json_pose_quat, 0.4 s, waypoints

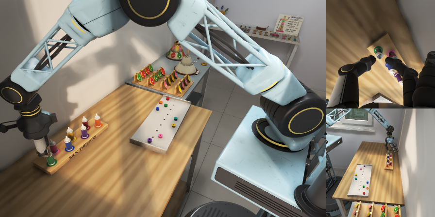R 742 417 111, 9 -5 -99, 86 -50 11, 26, tips 0 -26 176, 30 123 159, 0 23 178, -30 124 158. Camera 94 637 713, 44 -69 -58, -81 -58 6
{"arm": {"position": [0.742, 0.417, 0.111], "rotation": [0.046, 0.865, 0.500, 0.027], "gripper": 0.026, "thumb": [0.000, -0.026, 0.176], "index": [0.030, 0.123, 0.159], "middle": [0.000, 0.023, 0.178], "ring": [-0.030, 0.124, 0.158]}}

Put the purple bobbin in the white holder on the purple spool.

{"arm": {"position": [0.656, 0.286, 0.118], "rotation": [0.031, 0.811, 0.584, 0.019], "thumb": [0.000, -0.025, 0.176], "index": [0.030, 0.125, 0.157], "ring": [-0.030, 0.125, 0.157]}}
